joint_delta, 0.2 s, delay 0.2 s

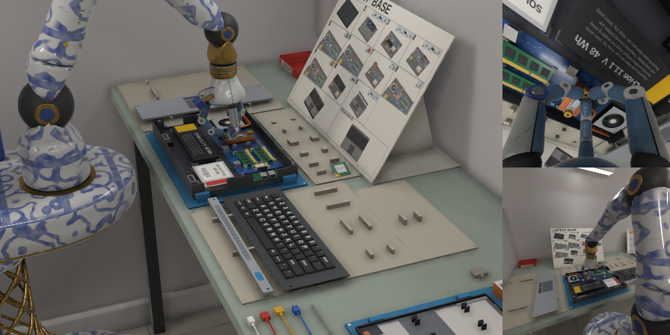R joints 6 17 9 119 -4 44 -90, 443 10 23, 0 0 -100, -8 100 0, 9, tips 0 -13 132, 10 7 133, -11 6 132. Torso joints 448. Base. Camera -64 -1623 832, 29 84 -46, 94 -34 -3

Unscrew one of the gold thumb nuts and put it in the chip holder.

R584509597500454502013491t500503498i496496497m504498497 B500500500
